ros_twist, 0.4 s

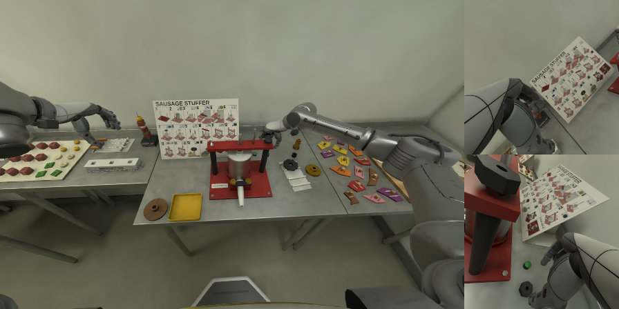R 718 -220 95, 0 1 -100, 53 85 0, 36, tips 13 15 134, 16 87 135, 7 47 80, -11 44 71. L 558 379 314, 17 -5 -98, -95 26 -17, 60, tips 12 -13 134, 25 -89 135, 7 -89 136, -11 -90 132. Base. Head -3 46. Camera 136 -4 638, 69 -4 -72, -5 -100 0

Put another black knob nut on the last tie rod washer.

right_twist: {linear: {x: 0.017, y: -0.010, z: -0.104}, angular: {x: 0.00, y: 0.00, z: 0.08}}
right_gripper: {position: 0.036}
right_thumb: {thumb_x: 0.000, thumb_y: 0.000, thumb_z: 0.000}
right_index: {index_x: 0.000, index_y: 0.000, index_z: 0.000}
right_middle: {middle_x: 0.000, middle_y: 0.000, middle_z: 0.000}
right_ring: {ring_x: 0.000, ring_y: 0.000, ring_z: 0.000}
left_twist: {linear: {x: 0.000, y: 0.000, z: 0.000}, angular: {x: 0.00, y: 0.00, z: 0.00}}
left_gripper: {position: 0.060}
left_thumb: {thumb_x: 0.000, thumb_y: 0.000, thumb_z: 0.000}
left_index: {index_x: 0.000, index_y: 0.000, index_z: 0.000}
left_middle: {middle_x: 0.000, middle_y: 0.000, middle_z: 0.000}
left_ring: {ring_x: 0.000, ring_y: 0.000, ring_z: 0.000}
cmd_vel: {linear: {x: 0.000, y: 0.000}, angular: {z: 0.000}}
head: {pan: 0.00, tilt: 0.00}
